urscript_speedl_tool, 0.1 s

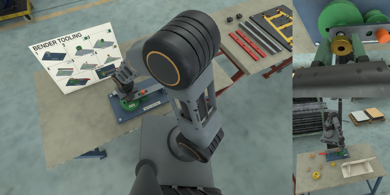R -94 629 287, 0 100 0, 85 0 52, 41. Base. Head 3 66. Camera 1591, 0 91 41, 100 0 0

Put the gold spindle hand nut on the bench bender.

speedl(in_tool([0.003, -0.004, 0.026, 0.00, 0.00, 0.00]), a=5)
rq_move(171)
set_base([0.000, 0.000, 0.00])
set_head([0.00, 0.00])
